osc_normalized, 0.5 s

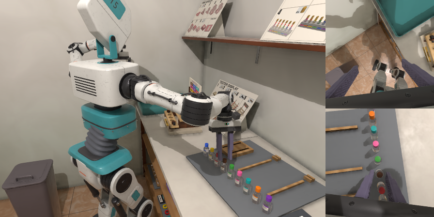R 226 -559 886, -19 -19 -96, -71 70 0, 34. L 351 266 1116, 0 0 -100, 51 -86 0, 128. Base. Camera -528 -824 1407, 72 59 -36, 63 -78 -1

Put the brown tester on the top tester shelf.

[0.000, 0.005, -0.057, -0.001, 0.003, 0.013, 1.00, 0.000, 0.000, 0.000, 0.000, 0.000, 0.000, -1.00, 0.000, 0.000, 0.000]
